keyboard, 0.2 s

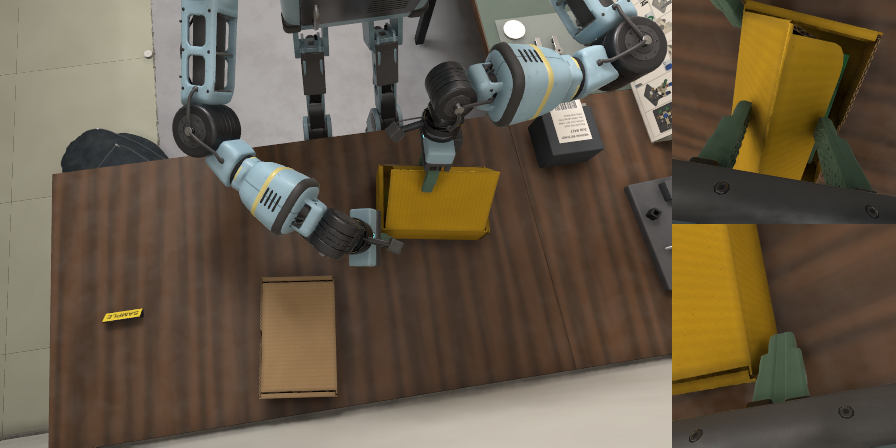R 119 956 224, 55 83 13, -2 17 -99, 0. L 188 849 337, -1 95 -31, 2 31 95, 56. Base. Camera 1008, 1 96 26, 100 -1 0

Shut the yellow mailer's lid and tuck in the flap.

L> f18 w11 k8 x1
